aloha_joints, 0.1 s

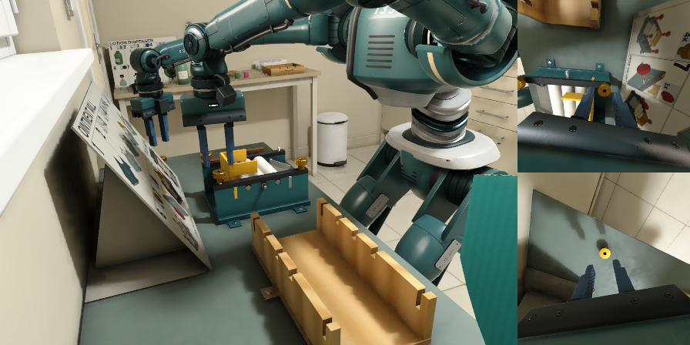R joints 90 38 -99 65 -85 82 -101, 579 -281 77, -1 1 -100, -79 -62 0, 33. L joints 112 22 -119 90 -68 72 141, 491 96 133, 0 0 -100, 99 -13 0, 33. Torso joints 301. Base. Camera 614 769 384, -26 -88 -38, -95 31 -6
[1.963, 0.387, -2.075, 1.565, -1.190, 1.250, 2.459, 0.30, 1.573, 0.658, -1.720, 1.139, -1.490, 1.438, -1.760, 0.30, 0.301, 0.000, 0.000, 0.000]

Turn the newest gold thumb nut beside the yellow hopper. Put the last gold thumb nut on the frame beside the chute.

[1.963, 0.388, -2.075, 1.566, -1.190, 1.251, 2.459, 0.30, 1.537, 0.655, -1.728, 1.108, -1.510, 1.406, -1.829, 0.30, 0.301, 0.000, 0.000, 0.000]
